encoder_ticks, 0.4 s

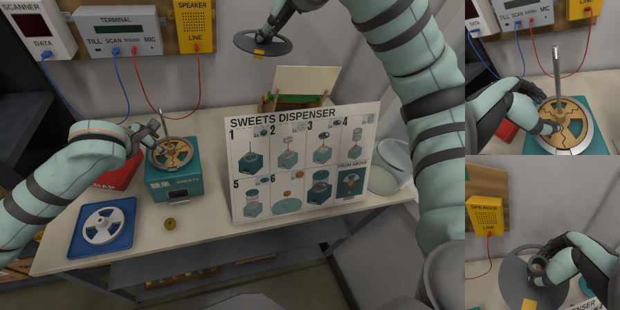R joints 76 63 -23 111 107 -137 153, 541 -241 419, 38 38 -84, 70 -71 0, 29, tips 12 17 104, 18 58 105, 3 59 105. L joints 56 31 -41 112 56 -101 127, 540 15 185, 18 -54 -82, -95 -32 0, 46, tips 13 -10 105, 18 -68 105, 3 -69 105. Torso joints 246. Base. Head -19 42. Camera 136 -28 569, 61 -24 -75, -32 -95 4
2915,2763,1788,3317,3270,491,3784,29,12,17,104,18,58,105,3,59,105,2683,2396,1587,3317,2684,903,3488,46,13,-10,105,18,-68,105,3,-69,105,246,0,0,2048,1832,2526

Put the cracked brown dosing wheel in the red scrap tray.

2915,2763,1789,3317,3270,492,3784,14,14,38,99,17,45,101,3,51,103,2678,2371,1566,3281,2641,937,3476,35,13,-16,105,18,-63,105,3,-64,105,246,0,0,2048,1833,2526
